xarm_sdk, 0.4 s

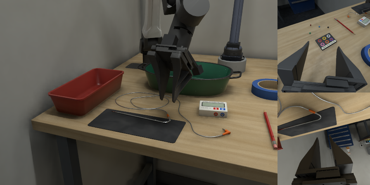R 463 -94 871, 67 -9 -73, 14 99 1, 29. L 291 353 925, 75 -45 -47, -58 -81 -14, 75. Camera 1028 89 1132, -84 -39 -39, -40 91 -4
right.set_servo_cartesian([462.9, -94.3, 870.6, 179.3, 42.8, 171.4])
right.set_gripper_position(329)
left.set_servo_cartesian([291.2, 353.1, 925.3, -163.3, -60.4, -50.2])
left.set_gripper_position(850)

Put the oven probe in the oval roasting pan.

right.set_servo_cartesian([459.9, -91.4, 845.6, 180.0, 39.7, 171.8])
left.set_servo_cartesian([291.3, 353.1, 925.3, -163.3, -60.4, -50.2])
